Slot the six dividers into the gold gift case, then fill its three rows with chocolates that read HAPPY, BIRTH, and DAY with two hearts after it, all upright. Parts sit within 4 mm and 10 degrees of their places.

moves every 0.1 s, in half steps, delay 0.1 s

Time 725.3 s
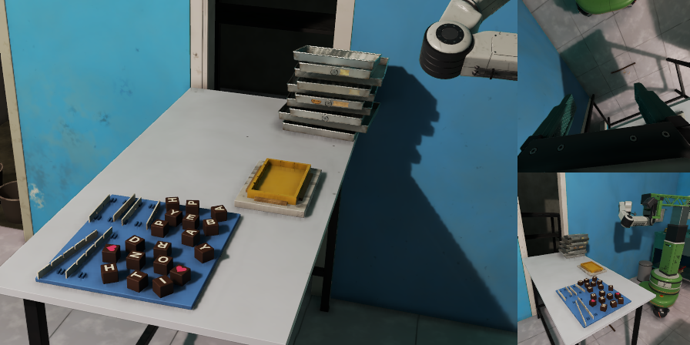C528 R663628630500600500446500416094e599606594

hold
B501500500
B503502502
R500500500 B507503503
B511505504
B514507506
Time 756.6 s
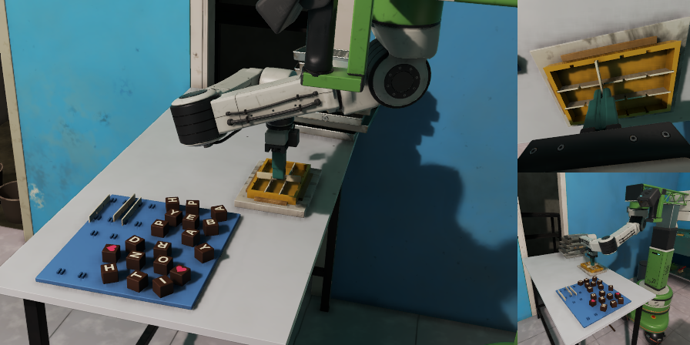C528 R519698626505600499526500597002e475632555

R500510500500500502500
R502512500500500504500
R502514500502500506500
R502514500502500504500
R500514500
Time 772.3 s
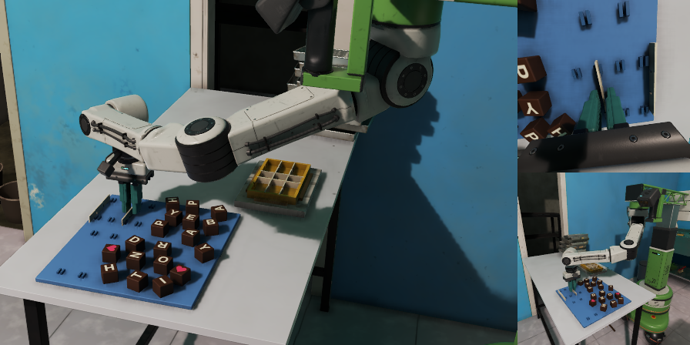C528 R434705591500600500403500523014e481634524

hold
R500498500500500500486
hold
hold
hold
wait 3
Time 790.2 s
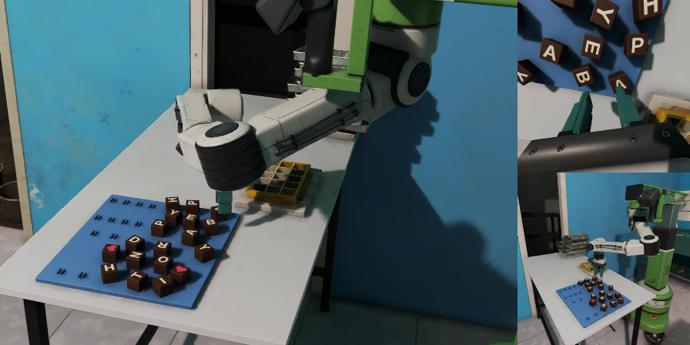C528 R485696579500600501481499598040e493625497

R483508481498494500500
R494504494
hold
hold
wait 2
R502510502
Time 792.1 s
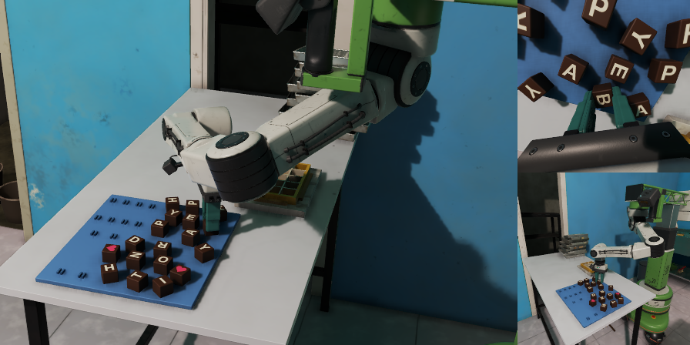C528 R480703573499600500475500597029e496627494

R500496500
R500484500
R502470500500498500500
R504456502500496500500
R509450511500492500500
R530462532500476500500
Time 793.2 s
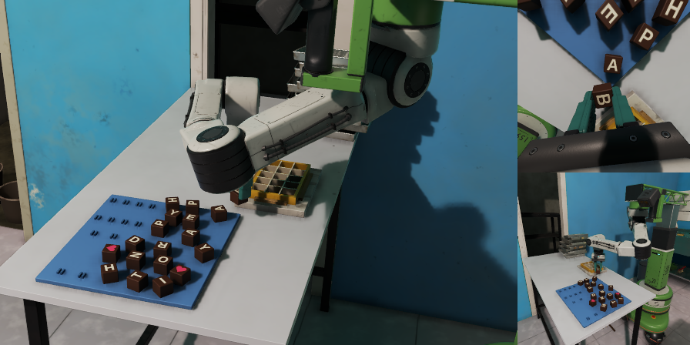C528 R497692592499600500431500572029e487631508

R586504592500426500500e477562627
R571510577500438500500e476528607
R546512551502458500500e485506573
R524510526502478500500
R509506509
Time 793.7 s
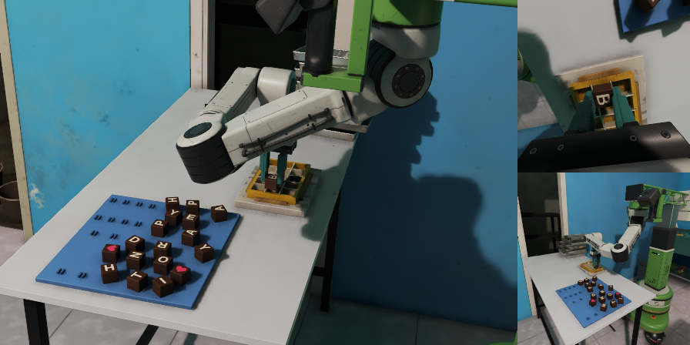C528 R515693612500600500404500528029e480641536

R502502502500498500500
hold
hold
R500506500
R500512500
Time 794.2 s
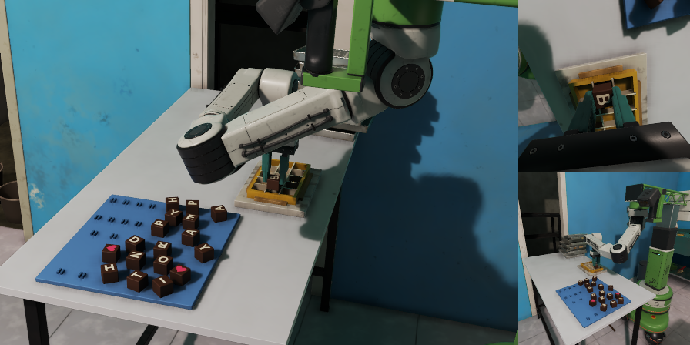C528 R515694613500600500403500526029e480642538

R500518500
R500520500
R500516500498498500500
R500512500
R500506500500500500500
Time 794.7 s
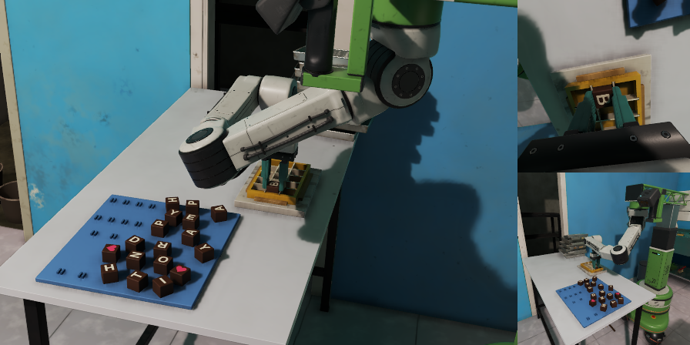C528 R515699613500600500403500525029e481644537

hold
hold
hold
R500498500500500500506
hold
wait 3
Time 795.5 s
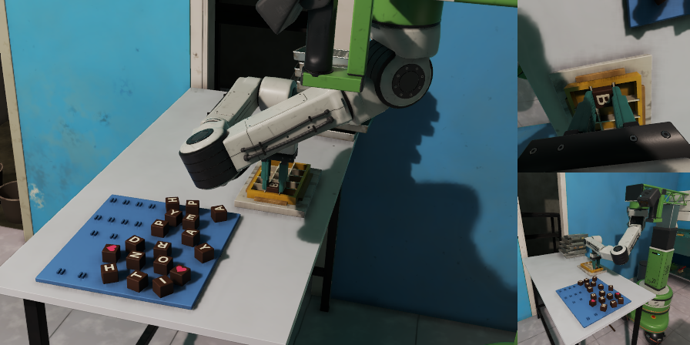C528 R515699613500600500403500525034e481645537

hold
R500494500
R500482500
R496470494
R489466479500502500500
R477472456500504500500
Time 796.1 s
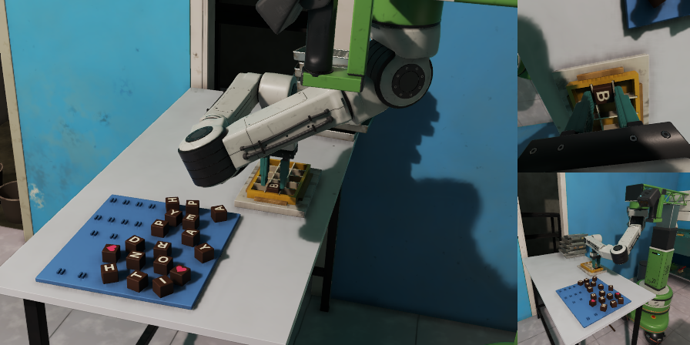C528 R515696612500600500403500525035e481643537

R459486427500508500500
R447496404500510500500
R438500391500510500500
R436500385500510500500e558450362
R434498383500512500500
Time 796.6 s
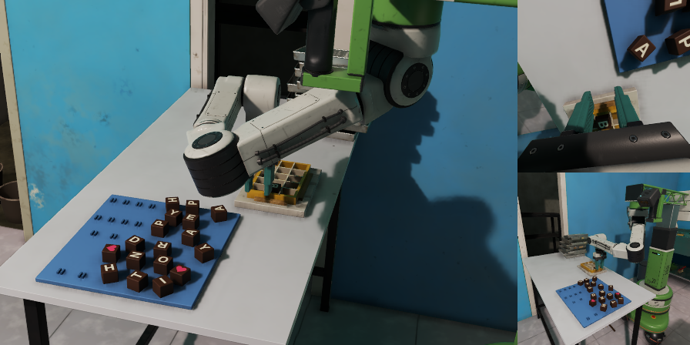C528 R504692592500600500405500532035e487636512

R434498383500512500500
R434500383500512500500
R434500383498512500500
R436500383498512500500
R436502385500510500500
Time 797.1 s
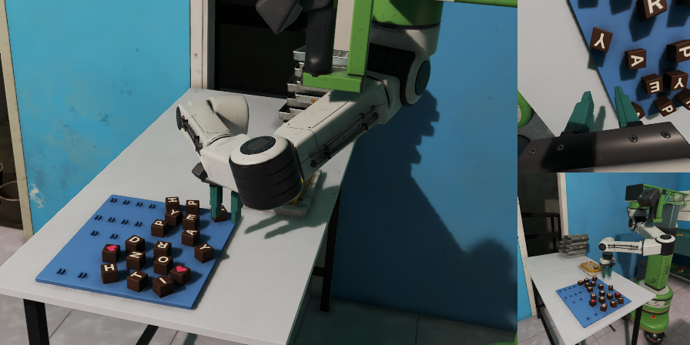C528 R487692562500600500409500542035e507623482

R434508385500510500500e574498451
R438514391500512502500e562516468
R449522406500510500500
R463522431500508500500
R477516460
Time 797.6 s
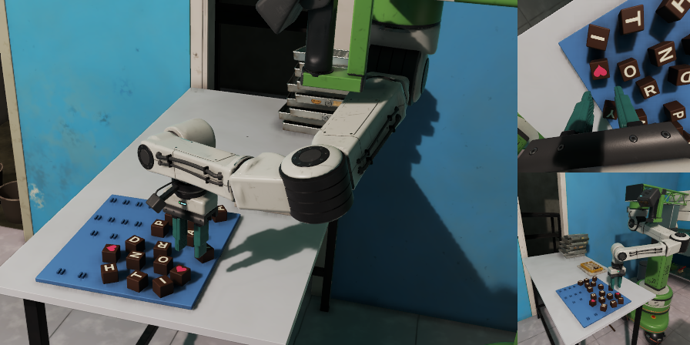C528 R471695533500600501413500550035e524623471

R489508483
hold
hold
R502500500
hold
hold
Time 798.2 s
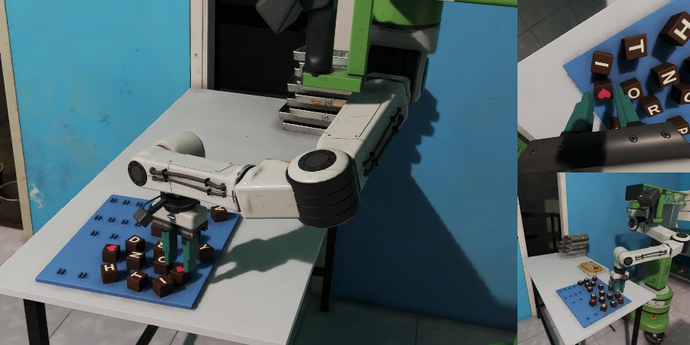C528 R468698527500600500414500552035e526623470

hold
R498506502
R498512502500502500500
R500516502
R500518500
R500516500
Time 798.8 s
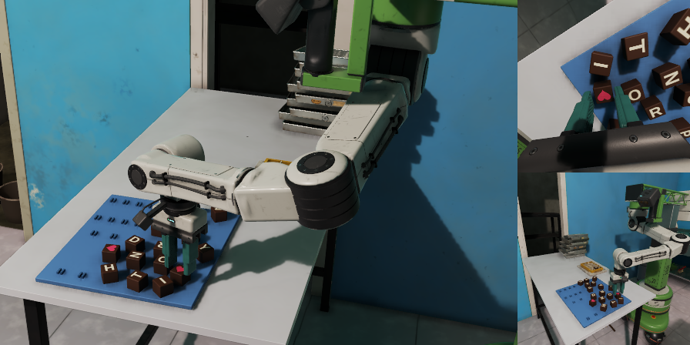C528 R468700528500600500415500552035e526624471

R500510500
hold
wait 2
R500500500500500500492
hold
hold
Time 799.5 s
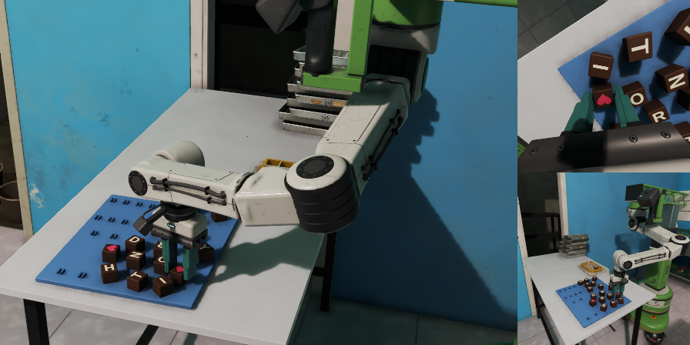C528 R468702527500600500415500552035e526626471

hold
hold
hold
R500492500
R500478500
R502460502500498502500
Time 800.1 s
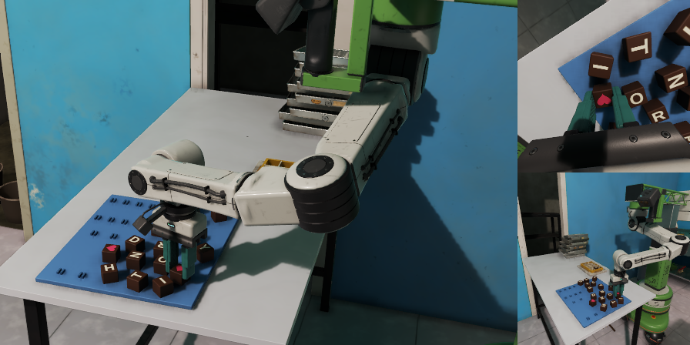C528 R468701527500600500415500552029e526626471

R504446506
R512446523500490500500
R527456548500478498500e482480505
R543472575500466498500e469498516
R555486598500456500500e458516525
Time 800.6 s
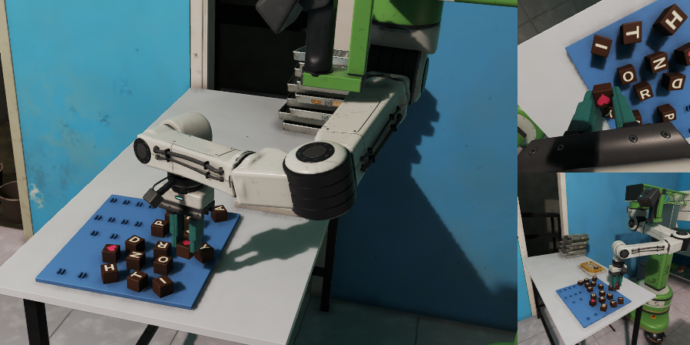C528 R472690535500600500409500542029e524620471

R564496613500450500500e445532538
R566500617500446500500e434540553
R566500617500444500500e427544565
R568500617500444498500
R568500617500446498500
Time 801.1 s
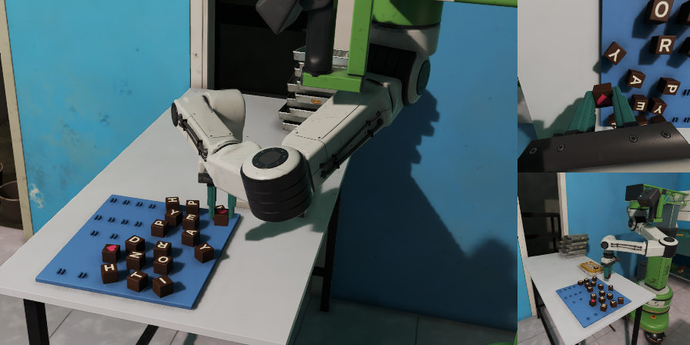C528 R488689564499600500400499497029e509628482

R566500617500446500500
R566500617500446500500e417528622
R566500617502446500500e416504634
R566498617500444500500e423500645
R566498617500444500500e437496656
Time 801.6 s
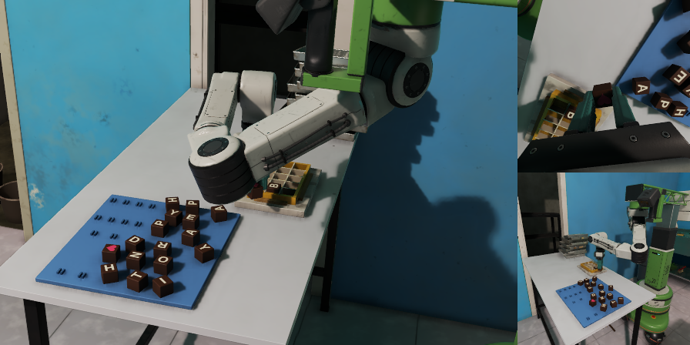C528 R505689595500600500413500451029e488638511

R568498619502446500500e457502659
R568500617502446500500e470496660
R568500617502446498500e489502658
R566498617502446500500e507512653
R562502609502448500500e524524636
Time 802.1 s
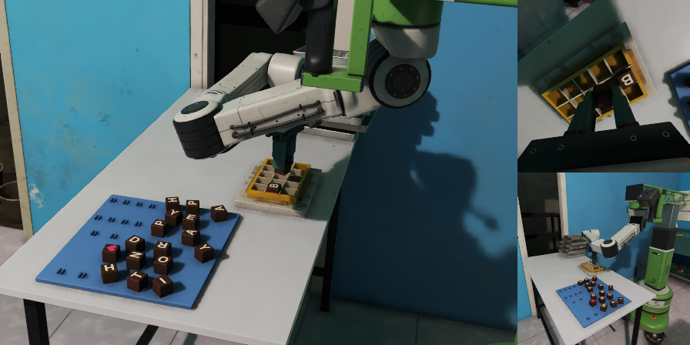C528 R522689626500600500446500416029e477637553

R553508596502454500500e530522612
R539512571502466498500
R523512542502482498500
R509508519502492500500
hold
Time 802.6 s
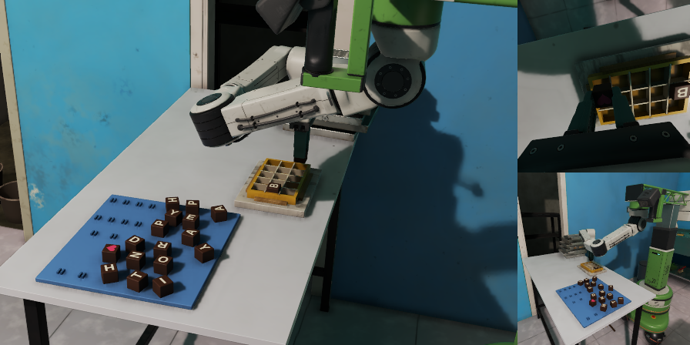C528 R533691644501600500474500404029e483643579

hold
hold
R500510498
R500520498
R500528498
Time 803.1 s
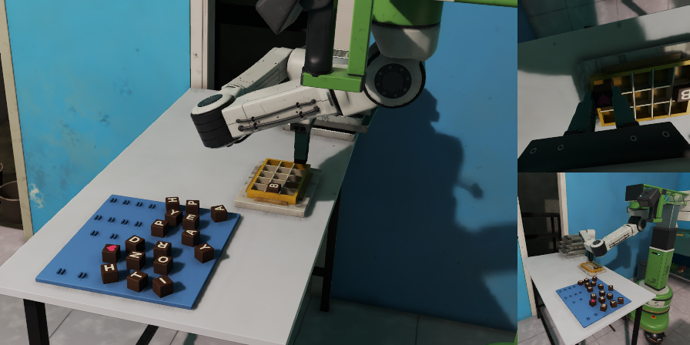C528 R533693645500600501474501403029e483643579

R498530500500498500500
R500526500
R500518500
R500508500
hold
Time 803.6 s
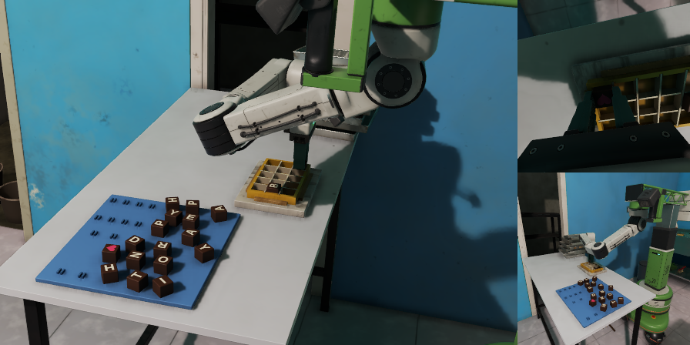C528 R533699645500600501475501403029e485647578

hold
R500500500500500500511
hold
hold
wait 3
R502498500
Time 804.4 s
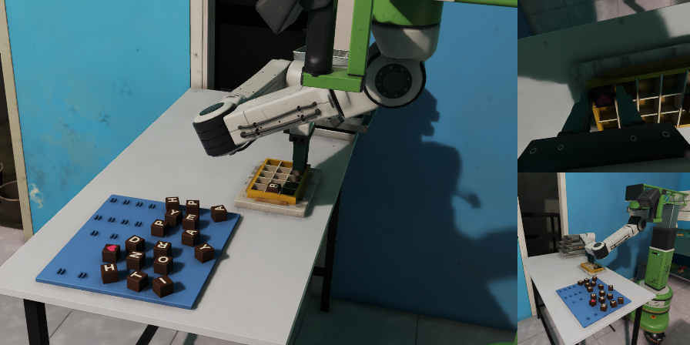C528 R533699645500600501475501403040e485647577

R502486500
R498474498
R489468487500504500500
R478468472500508500500e480476472
R456478449500512500500e474476438
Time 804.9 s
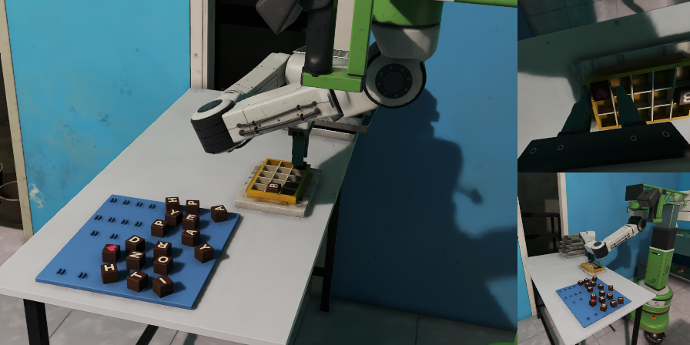C528 R532694643500600501473501404040e484645577

R435492425498518500500e473480402
R422498408498522500500e475480374
R417500402500524500500e484474362
R413500400500524500500e494470357
R413500398498524500500e504464360
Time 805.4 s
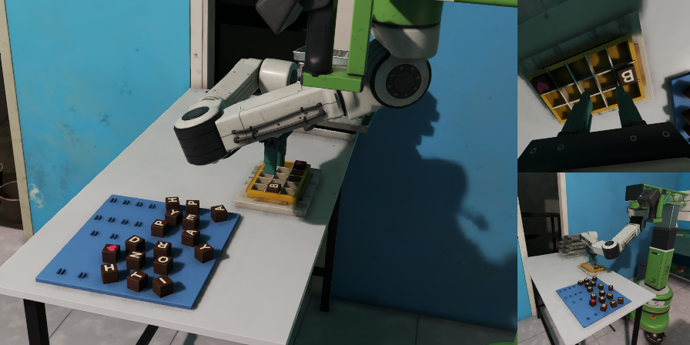C528 R513692622500600501456501410040e478639551

R413500398498524500500
R413498398500524500500
R413498398500526500500
R413500400500526502500e540458391
R413500400498524502500
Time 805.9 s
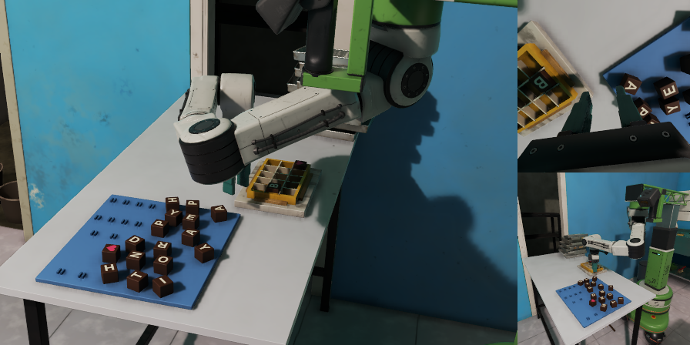C528 R491692595500600501437501422040e483631515

R413498400498524500500
R413498400500526500500
R413500398500526500500e547470431
R413500398500524500500e540472447
R413500400500524502500e535480458
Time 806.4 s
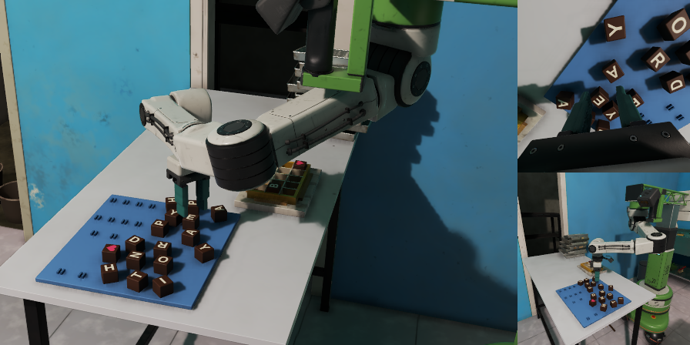C528 R468692568500600500422501438040e496622493

R415498400500526502500e531484466
R413498400500526502500e524484474
R413504400500526500500e515494485
R415512402500524500500e509502493
R426520412500522502500e502510500
